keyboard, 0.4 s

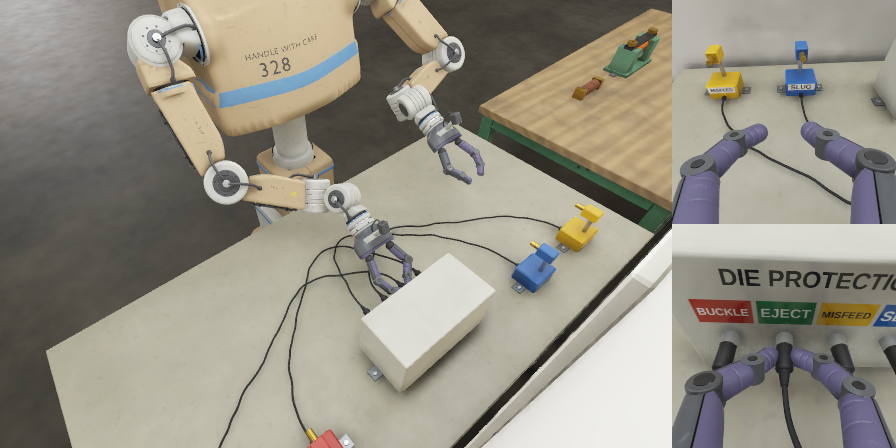R 116 717 447, 54 45 -71, -80 0 -60, 7, tips 0 -12 145, 0 12 145. L 308 636 709, 56 42 -71, -79 0 -62, 27, tips 0 22 146, 0 -22 147. Base. Camera 775, -3 75 66, 100 4 0

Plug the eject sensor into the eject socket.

R> a4 f1 w6 x7 L> d1 f1 s1 x1
